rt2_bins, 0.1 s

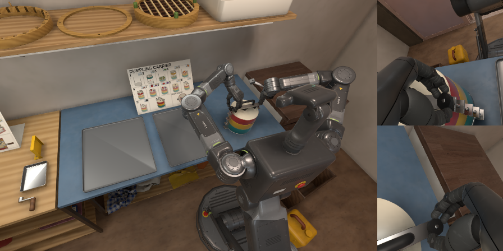R 434 -211 197, 0 0 -100, 68 -74 0, 21, tips 15 28 125, 24 63 125, 6 64 125, -10 43 56, -22 42 51. L 434 -12 198, 0 0 -100, 84 54 0, 21, tips 14 -28 125, 24 -64 126, 7 -63 125, -10 -42 56, -22 -41 51. Base. Camera -223 500 985, 58 -22 -78, -30 -95 5

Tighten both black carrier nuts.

0 128 128 129 128 128 163 194 128 127 128 128 129 128 128 129 128 128 128 128 128 128 128 128 128 129 128 128 163 194 128 129 128 128 127 127 128 126 128 128 128 128 128 128 128 128 128 128
